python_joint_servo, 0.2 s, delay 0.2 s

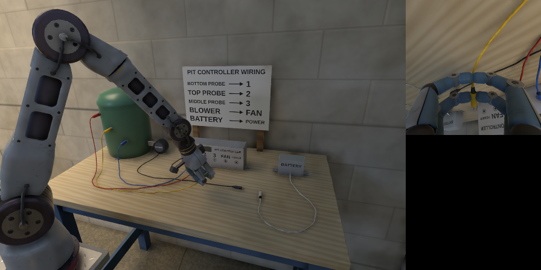R joints 38 19 124 5 15 -97, 722 -319 58, 30 -21 -93, 57 82 0, 0, tips 19 -7 130, 18 6 130, -18 10 129, -18 -11 129. Torso joints 350. Base. Camera -7 -601 556, 87 33 -38, 33 -94 -6
arm.servo_j([0.659, 0.334, 2.163, 0.080, 0.270, -1.702])
arm.gripper.move(0.000)
arm.move_thumb(0.019, -0.007, 0.130)
arm.move_index(0.018, 0.006, 0.130)
arm.move_middle(-0.018, 0.010, 0.129)
arm.move_ring(-0.018, -0.011, 0.129)
torso.move(0.350)
base.move(0.000, 0.000, 0.000)

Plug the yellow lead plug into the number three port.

arm.servo_j([0.636, 0.590, 1.689, 0.236, 0.895, -2.167])
arm.move_thumb(0.019, 0.008, 0.118)
arm.move_index(0.018, -0.019, 0.110)
arm.move_middle(-0.018, -0.012, 0.113)
arm.move_ring(-0.018, 0.012, 0.114)
